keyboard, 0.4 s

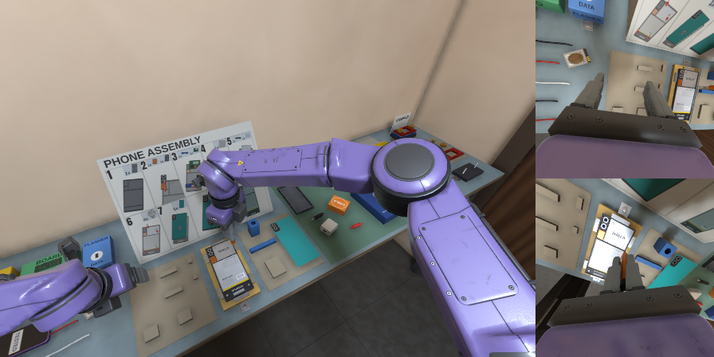R -95 544 402, 0 100 0, 43 0 90, 11. L -309 541 261, -8 87 48, 89 -15 43, 70. Base. Camera 1450, 0 66 75, 100 0 0

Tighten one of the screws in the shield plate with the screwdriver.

R> a1 f2 x11
